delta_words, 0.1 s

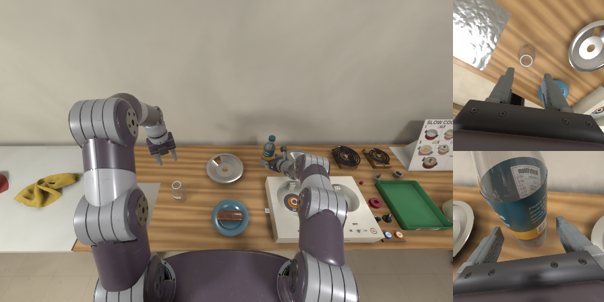R 247 824 664, -31 54 78, 93 1 36, 94. L -248 598 479, 0 100 0, 92 0 40, 50. Base. Head 0 49. Camera 889, 0 75 66, 100 0 0

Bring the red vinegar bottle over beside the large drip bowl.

R left 8 down 17 away 20 tipaway 0 L right 0 B500500500
